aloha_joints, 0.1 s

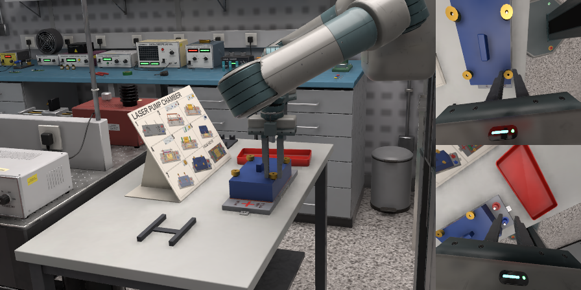R joints 57 34 -83 134 -118 100 145, 385 -118 122, 0 0 -100, -76 -65 0, 33. L joints 68 36 -102 132 -120 84 5, 384 133 90, 1 0 -100, -100 9 -1, 25. Torso joints 877. Base. Camera 282 1595 633, 17 -94 -29, -99 -16 -5
[1.195, 0.627, -1.787, 2.309, -2.101, 1.472, 0.082, 0.19, 0.995, 0.596, -1.452, 2.332, -2.065, 1.737, 2.532, 0.26, 0.877, 0.000, 0.000, 0.000]

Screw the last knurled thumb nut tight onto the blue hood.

[1.297, 0.599, -1.912, 2.306, -2.083, 1.379, -0.570, 0.13, 0.994, 0.597, -1.452, 2.332, -2.066, 1.736, 2.532, 0.26, 0.877, 0.000, 0.000, 0.000]
